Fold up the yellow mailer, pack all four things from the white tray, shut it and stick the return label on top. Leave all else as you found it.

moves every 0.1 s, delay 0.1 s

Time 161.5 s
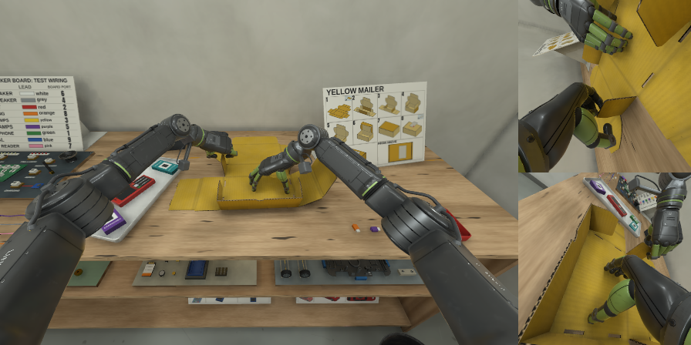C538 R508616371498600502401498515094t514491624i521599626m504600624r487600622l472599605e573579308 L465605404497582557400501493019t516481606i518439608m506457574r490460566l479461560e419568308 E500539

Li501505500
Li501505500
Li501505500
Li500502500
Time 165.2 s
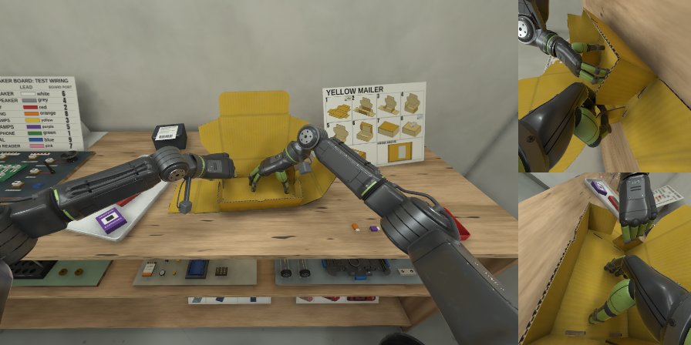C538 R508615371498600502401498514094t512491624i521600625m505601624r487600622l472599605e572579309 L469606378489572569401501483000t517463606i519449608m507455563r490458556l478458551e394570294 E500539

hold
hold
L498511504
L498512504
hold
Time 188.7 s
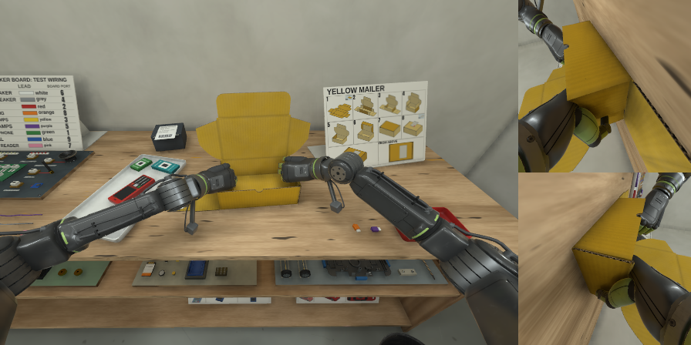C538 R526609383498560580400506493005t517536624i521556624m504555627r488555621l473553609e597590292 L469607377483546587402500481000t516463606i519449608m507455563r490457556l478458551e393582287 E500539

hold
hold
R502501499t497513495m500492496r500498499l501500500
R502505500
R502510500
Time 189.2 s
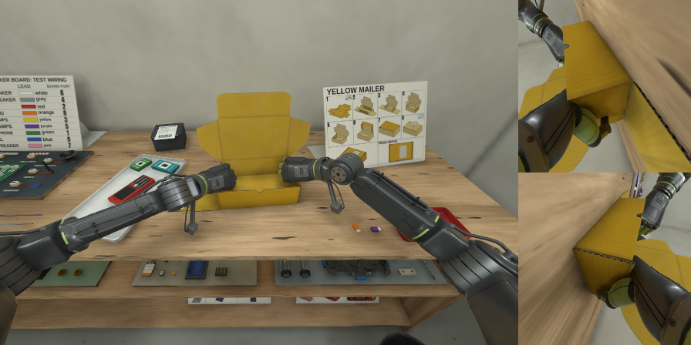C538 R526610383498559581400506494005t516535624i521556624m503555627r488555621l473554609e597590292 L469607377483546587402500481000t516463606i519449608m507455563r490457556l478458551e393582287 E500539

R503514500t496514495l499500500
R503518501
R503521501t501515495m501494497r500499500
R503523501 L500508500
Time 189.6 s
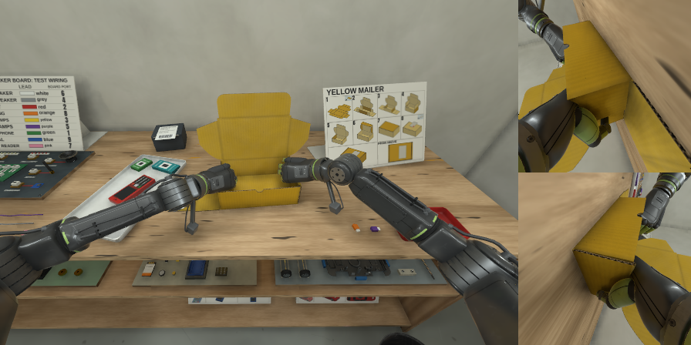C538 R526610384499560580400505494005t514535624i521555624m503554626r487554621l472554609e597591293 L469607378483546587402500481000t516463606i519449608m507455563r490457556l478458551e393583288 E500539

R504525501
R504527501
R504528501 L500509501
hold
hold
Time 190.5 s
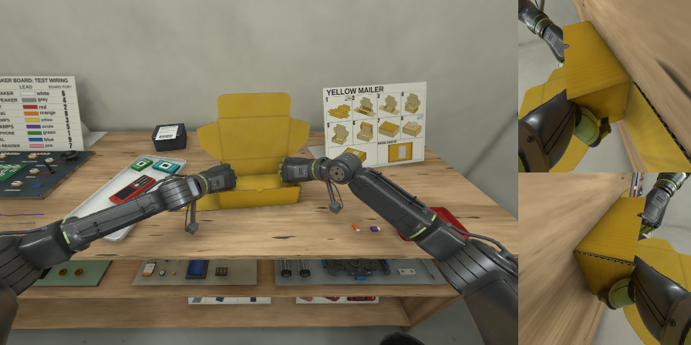C538 R526610384499561579400506494008t513533624i521556624m504555627r487555621l472554609e597590293 L469607378483546587402500481000t516463606i519449608m507455563r490457556l478458551e393583288 E500539

R503506501
R503503501m500499500
R503502501i500499500 L498508500
R503501501t500502500
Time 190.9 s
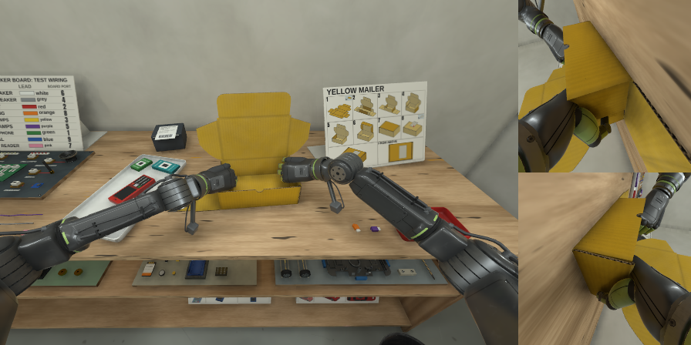C538 R526610383498560580400506493009t513533624i521557624m504557627r487556621l472555609e597590292 L469607377483546587402500481000t516463606i519449608m507455563r490457556l478458551e393583288 E500539

R503501501m500498499
hold
R502504500t500502499i500498499m500497498
R502507500i500497499
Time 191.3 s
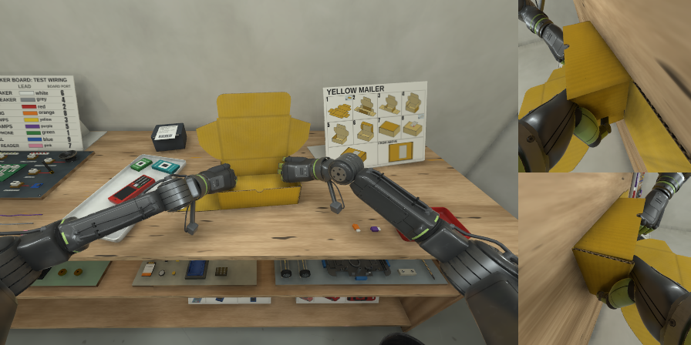C538 R526609383498559581400506493009t514534625i521557625m503557627r487556621l472555609e597590292 L469607377483546587402500481000t516463606i519449608m507455563r490457556l478458551e393582287 E500539

R502512500m501497499
R502516500
R503519500t501503499
R504522500m500498499
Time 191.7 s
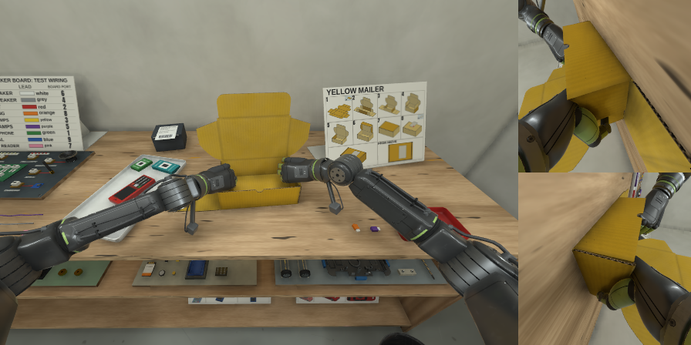C538 R525610384498559581400505494008t513532624i521555624m504555626r487556621l472555609e597591292 L469607378483546587402500481000t516463606i519449608m507455563r490457556l478458551e393583288 E500539

R504524500
R504526500t502504499 L500508501
R504526501t502505499
R504527501i499500500
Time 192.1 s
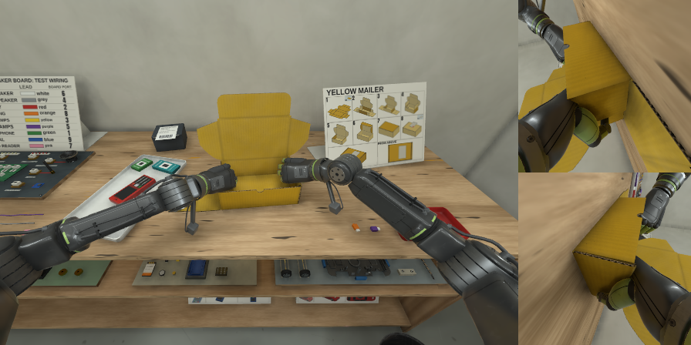C538 R525611384498561579400505494008t513532624i521555624m504555626r487556621l472555609e597591293 L469608378483546587402500481000t516463606i519449608m507455563r490457556l478458551e393583288 E500539

Rm500499500
Rt502506500 L499509502
R503526502
Rt503506499
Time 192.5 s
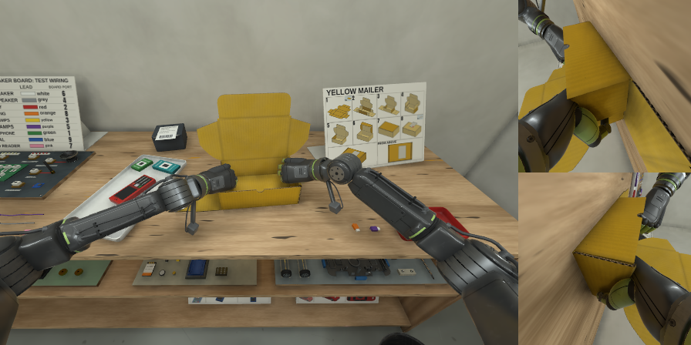C538 R525611384498562579400505494008t513533625i520556624m504555626r487556621l472555609e596591294 L469608378483546587402500481000t516463606i519449608m507455563r490457556l478458551e393583289 E500539

Rt503501499i501506500m500506499r500506500l500506500
Rt503490499i501518501m500519500r500512500l500517500
Rt504488499i501518501m500517498
Rt502487499i500510501m500512499r500511500l500510500
R504525502t501490499r500507500l500507500 Lt506478484i505519485
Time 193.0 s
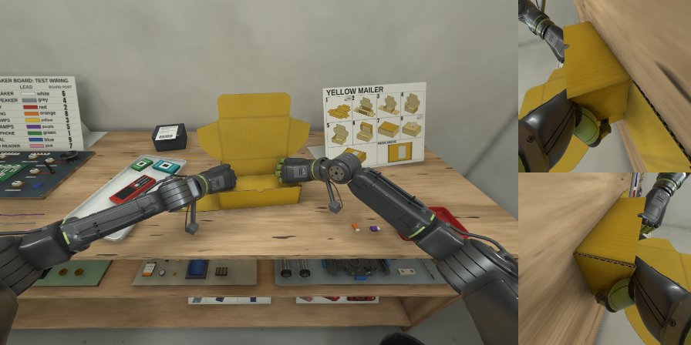C538 R525611384498562578400505494033t517524624i521572625m504571625r487567621l472570609e596591294 L469608378483546587402500481000t516463606i519449608m507455563r490457556l478458551e393583289 E500539

Rm500501501
R504525502507498500500t500496500
R505525502507498497500
R505525502507498493500t499500501
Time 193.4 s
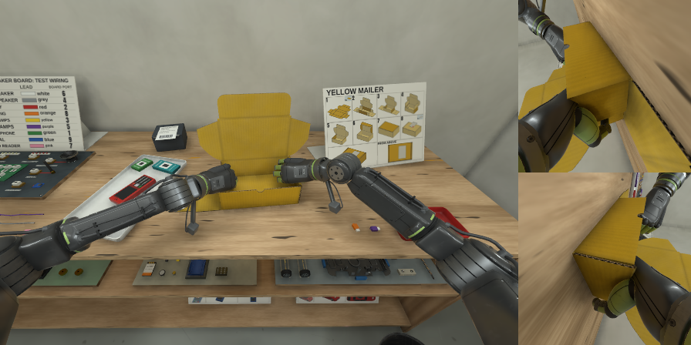C538 R525611384499562578400506494042t517516623i521572625m504573625r487573621l472575609e596590294 L469608378483546587402500481000t517463606i519449608m507455563r490457556l478458551e393583289 E500539

R505525502507497491500t499502501
R506525502507497491500t498503501
R506525502508498491500t499504501
R506525502508499491500t499504500
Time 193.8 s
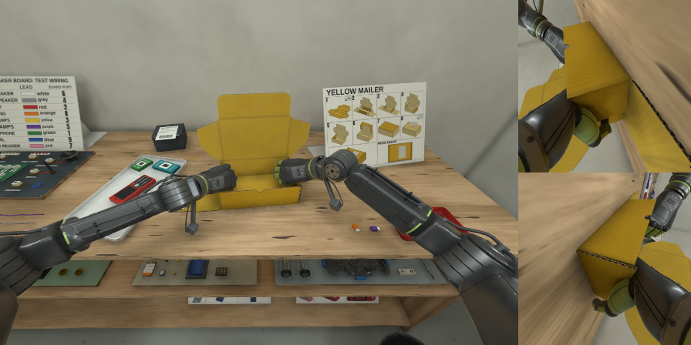C538 R526612384505562578402518492041t516516624i521572625m504573626r487573621l472575609e595589296 L469608378483546587402500481000t517463606i519449608m507455563r490457556l478458551e393583289 E500539

R506525502507499492500
R506526502507499493500t500504500
R505527502t500503500
R504527502507499498500
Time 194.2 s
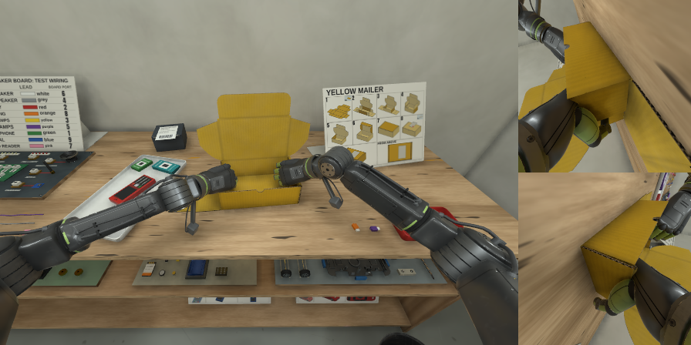C538 R527612384511560579405529491039t515519624i521572625m504573626r487573621l472575609e594587297 L469608378483546587402500481000t517463606i519449608m507455563r490457556l478458551e393583289 E500539

R504527502
Rt500503500
hold
hold
R503523503508498503500t501501500i500488500m500488500r500488500l500488500
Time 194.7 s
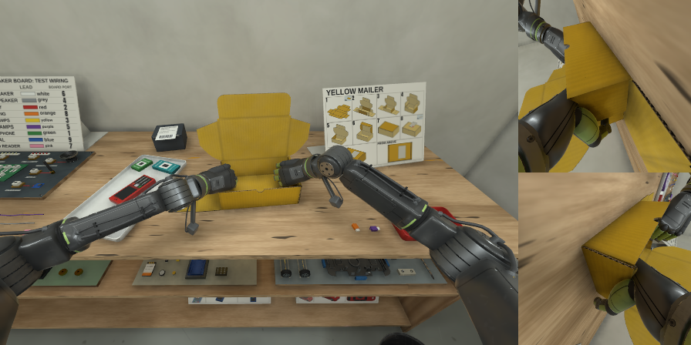C538 R527612384511561579405529491038t514520624i521572625m504573626r487573621l472575609e593587298 L469608378483546587402500481000t517463606i519449608m507455563r490457556l478458551e393583289 E500539

R502519503508497507500
R502515503508498507500t501502500i500497500m500497500r500495500l501495500
R502511503507498506500t501512498i500502499m500504499
R503508502507498505500t502526494i500496497m500502498l500503500
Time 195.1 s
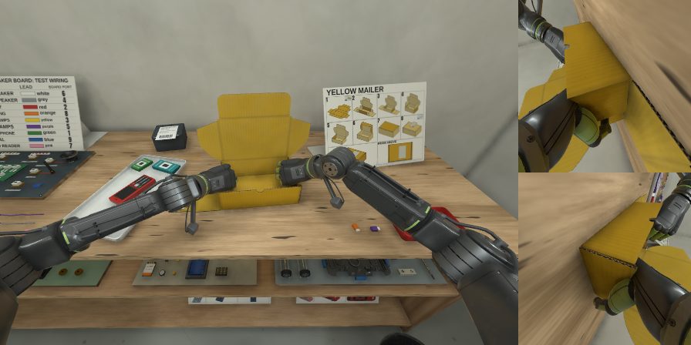C538 R526612384505561579403521489030t515520624i521564625m504565626r487563622l473566609e595588296 L469607378483546587402500481000t517463606i519449608m507455563r490457556l478458551e393583288 E500539

R503504502506498504500t504537486i499486494m501495496
R503501502t504531487i499486495m501493497
R501498501t503529487i499487496m500491498r500497500l500496500 L498508502
R500494500m500493499r500495500l500494500
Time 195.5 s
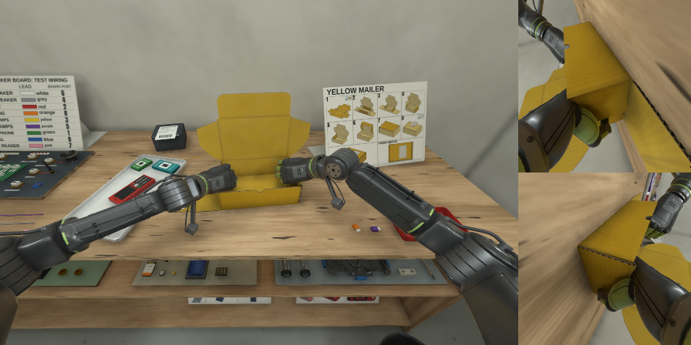C538 R526610384504560580402519490008t517537621i520557622m504562622r487566622l472568609e596588295 L469607377484546587402500481000t517463606i519449608m507455563r490457556l478458551e393583288 E500539

R500492500t501527487i500485495m500494499r500494500l500494500
R499492500i500482493m500494499r500494500l500494500
Rt500524488i500483493r500495500l500495500
R500496499503497502500t498521491i499486495m500496500 L497507501
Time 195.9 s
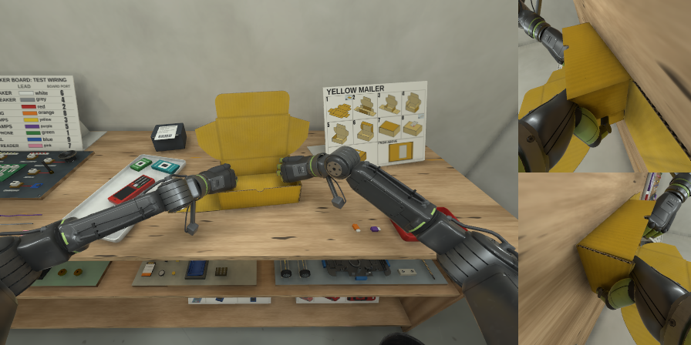C538 R526609384503559581402519490004t519539622i521558624m504557622r487559622l472561609e596587294 L469607377484546587402500481000t517463606i519449608m507455563r490457556l478458551e393582287 E500539

Rt497517493i498490497m500498500
Rt496513495i498492498m500499500
Rt497515494i499490496
Rt499526487i499484493m500496498
Rt500530484i499481491m501494497
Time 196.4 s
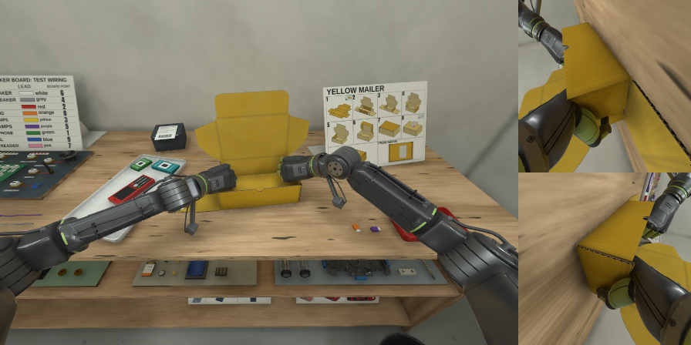C538 R526608383502559581402518490004t519538622i521557624m504556623r487556622l472558609e596587294 L469607377484546587402500481000t517463606i519449608m507455563r490457556l478458551e393582287 E500539

Rt500532483i499480491m501492497r500497500l500498500
R500498499502498502500i499479491
R500498499502498505500t499532483
R501497500502498509500r501494498
R501496500502498510500t499533482r501495498
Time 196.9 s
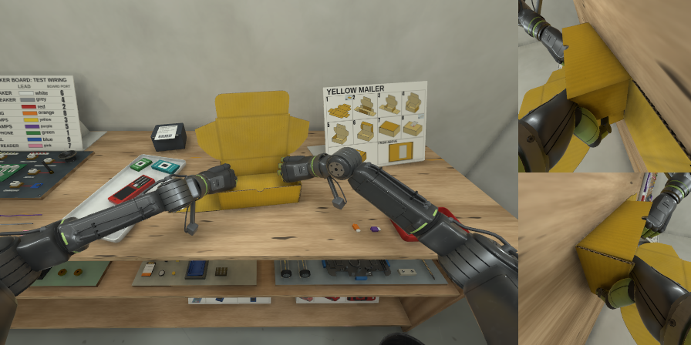C538 R526609383500559581402515490003t518538623i517556624m505556624r487554622l472556609e596588294 L469607377484546587402500481000t517463606i519449608m507455563r490457556l478458551e393582287 E500539

R502495500502498510500e507503493
R502495500502498508500r501497498
hold
R500496499r501494497
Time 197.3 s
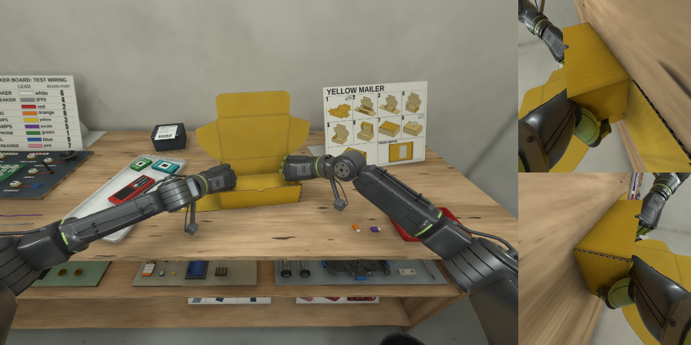C538 R526609383495560580401505490003t518537623i517555624m505556624r487555622l472556609e598589292 L469607377483546587402500481000t517463606i519449608m507455563r490457556l478458551e393582287 E500539

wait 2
R500501499504498500500t498532484i503482492r501495498
R500506499504498498500t497530485i503483493
R500508499504497498500t496529486i503484493m500494497r501496498
R500511499503497497500t496528487
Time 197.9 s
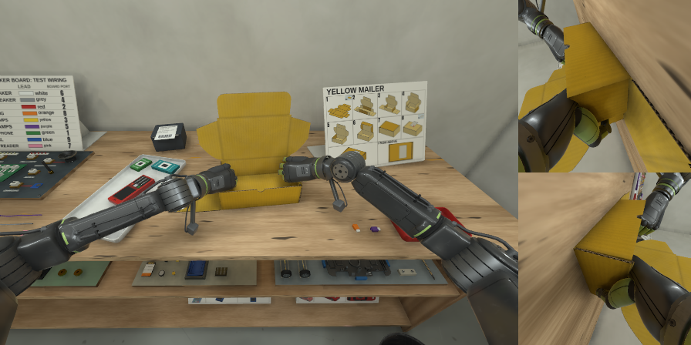C538 R526610384497559580401508490004t518537623i519556624m505556624r488555622l472556609e597589292 L469607377483546587402500481000t517463606i519449608m507455563r490457556l478458551e393582287 E500539

R500515499503498496500i500485494r500497499
R500519499503498496500t496528487i499487494r500499500
R500521499503498497500t502527487m500495498r500497499
R501523499503498497500t502527487r501496498
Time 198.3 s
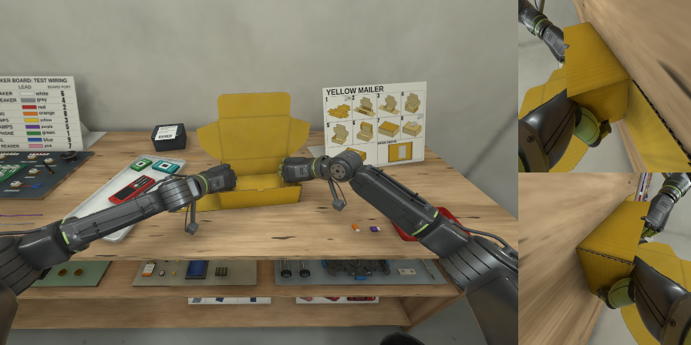C538 R526610384499559581401513489004t517537623i521556625m504555624r488554622l472556609e596589294 L469608378483546587402500481000t517463606i519449608m507455563r490457556l478458551e393583288 E500539

R501525499 L498508501
R501526499m500496498
Rr500498499
hold
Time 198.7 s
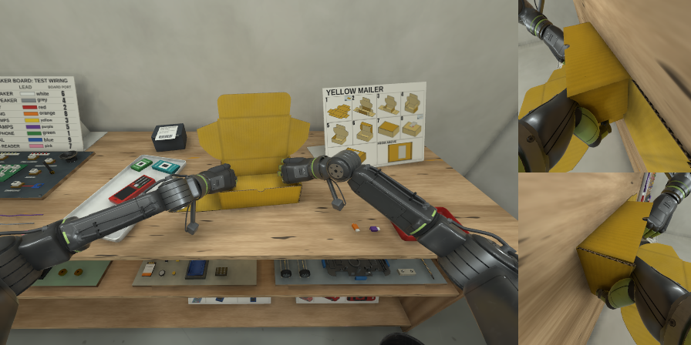C538 R526610385500559581402515489004t517536623i522555624m504554623r488553621l472556609e596588295 L469608378483546587402500481000t517463606i519449608m507455563r490457556l478458551e393583288 E500539

L499509501
hold
hold
R501518499503498500500t501521491i498490496m500497498
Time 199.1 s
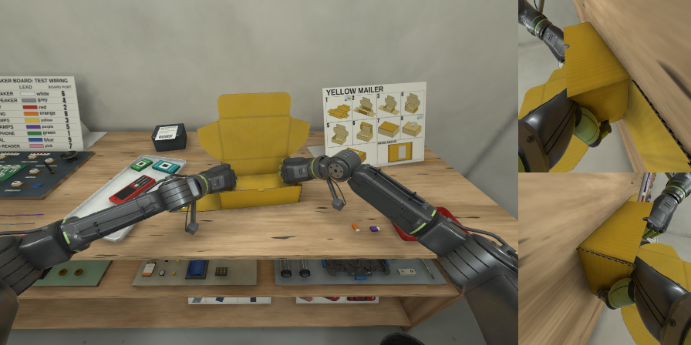C538 R526610385500559581402515489004t517536623i522555624m504554623r488553621l472556609e596588295 L469608378483546587402500481000t517463606i519449608m507455563r490457556l478458551e393583289 E500539

R501511499503498501500t500507498i499497499m500499500r500499500
R501504499503498503500t500499500i500501500m500501500r500501500l500501500
R501498500503499505500t500497500i501503500m500503500r500503500l500504500
R501493500503499506500t500496500i501505500m500505500r500505500l500506500 L497508500
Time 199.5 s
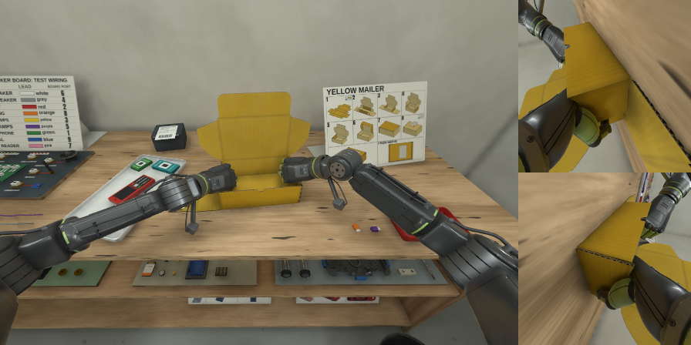C538 R526610383498560580401512489008t517534624i522558625m504556624r488554621l472557609e597588293 L469607377483546587402500481000t517463606i519449608m507455563r490457556l478458551e393582288 E500539

R501488500503499505500t499486500i501516500m500514500r499516501l500513500
R500487499503499504500i500517500m500518501r500512500l500515500
R499489499502499503500t499491500i499515499m500513501r500510500 L497507500
R499495500500499502500i498509499m500505501r500507500l500507500
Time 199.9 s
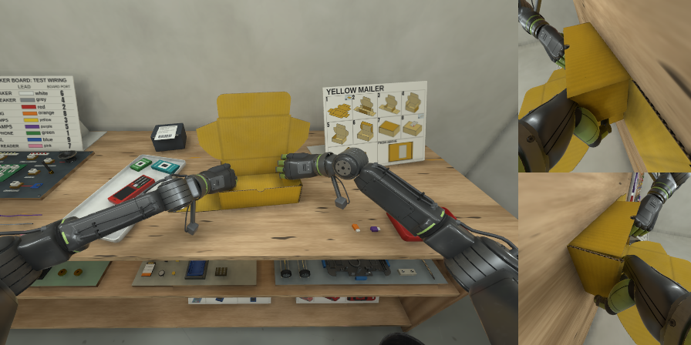C538 R526605383494558582401506488036t516522624i522574625m504572624r487567621l472571610e598588292 L469607377483546587402500481000t517463606i519449608m507455563r490457556l478458551e393582287 E500539

R500498500500500501500i498504500m500499501
Ri499501501
Ri500498501
Ri500496501
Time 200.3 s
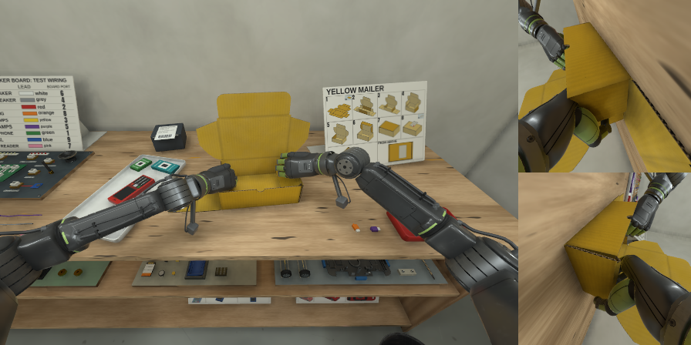C538 R526605383493557582401505488041t515521624i520580625m504573625r487573622l472575610e598588292 L469607377483546587402500481000t517463606i519449608m507455563r490457556l478458551e393582287 E500539

Ri500495501
Ri500494500
Ri501494500
Ri501494500
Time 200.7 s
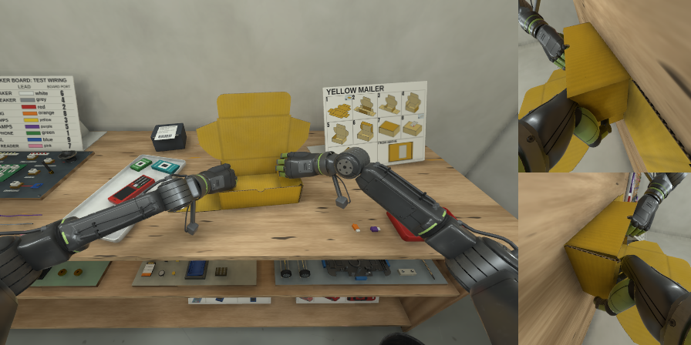C538 R526605383493558582401505488040t515520624i520577626m504572625r487573622l472575610e598588292 L469607377483546587402500481000t517463606i519449608m507455563r490457556l478458551e393582287 E500539

Ri501494499
Ri500494499
Ri500494499
Ri500495499
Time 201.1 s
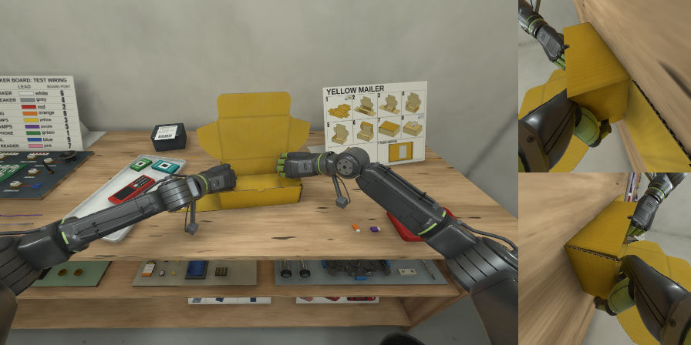C538 R526605383493558582401505488038t515520624i521574626m504572625r487573622l472575610e598588292 L469607377483546587402500481000t517463606i519449608m507455563r490457556l478458551e393582287 E500539

hold
hold
hold
R500502501500499501500t500501501i500497500m500497500r500498500l500499500
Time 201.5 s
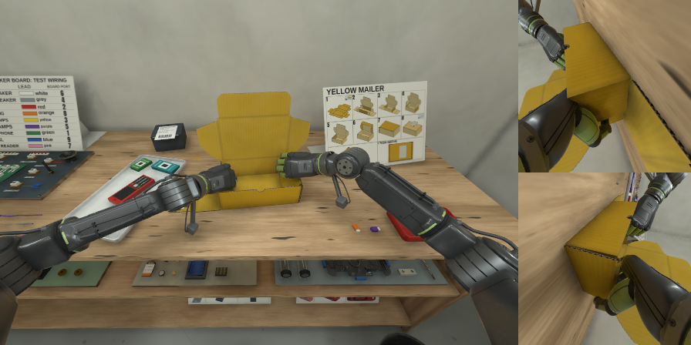C538 R526605383493558582401505488037t515520624i521573625m504572625r487573622l472575610e598588292 L469607377483546587402500481000t517463606i519449608m507455563r490457556l478458551e393582287 E500539

R500504502500498501500t500504501i500499500m500495500r500495500l500496500
R500505502500497500500i500501500m500495500
R500506501500496499500t500505500m500494500r500495500l500496500
R500505501500496498500t500506500m500494500r500495500l500495500
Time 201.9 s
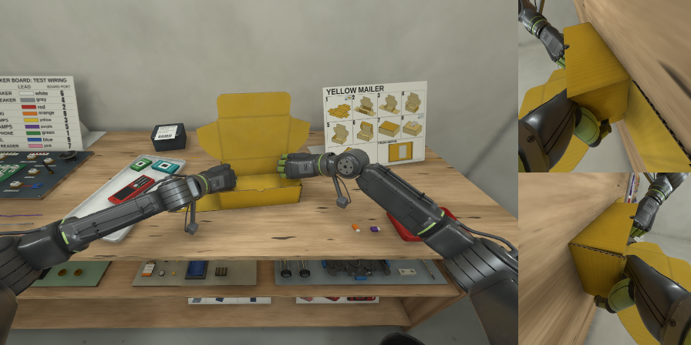C538 R526607384489557581401505484031t516524625i521574625m504567626r487568622l472571610e598589292 L469607377483546587402500481000t517463606i519449608m507455563r490457556l478458551e393582287 E500539

R500502500500497498500t499506500m500499500r500495500l500495500
R501501500500499498500t499505499r500495500l500495500
R501502500t500505499r500495500l500494500
R500504500500500499500t500505499r500495500l500494500
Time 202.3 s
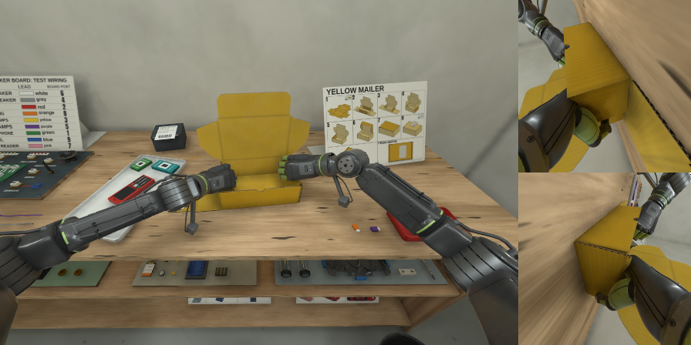C538 R526607384489558581402507481025t515530624i521574625m504566626r487562622l472566610e597589292 L469607377483546587402500481000t517463606i519449608m507455563r490457556l478458551e393582287 E500539

R499507500500500498500t500503500r500495500l500494500
R500510500501500497500t500502500r500495500l500494500
R500512500501500497500t500498500m500499499r501500500l500498500
R500515500501500497500t502513496i500493499m500495498r501507500l500507500
